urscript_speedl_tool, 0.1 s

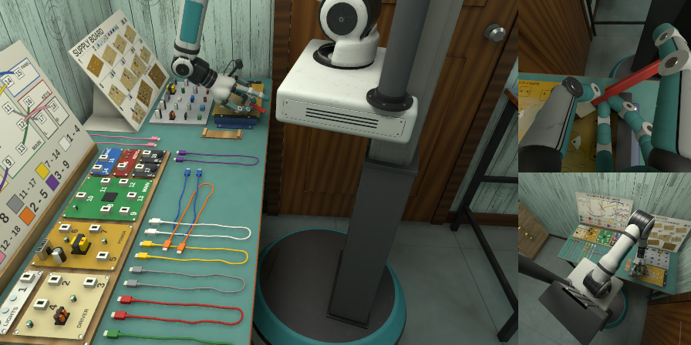R -21 620 1135, 79 60 8, -47 69 -55, 9, tips 0 -14 145, 89 -29 145, 6 10 145, -8 9 145, -89 -29 145. Base. Camera 1461, 1 62 78, 100 -1 0

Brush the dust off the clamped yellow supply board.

speedl(in_tool([0.059, -0.003, -0.026, 0.00, 0.00, 0.00]), a=5)
rq_move(230)
set_thumb([0.000, 0.000, 0.000])
set_index([0.000, 0.000, 0.000])
set_middle([0.000, 0.000, 0.000])
set_ring([0.000, 0.000, 0.000])
set_little([0.000, 0.000, 0.000])
set_base([0.000, 0.000, 0.00])
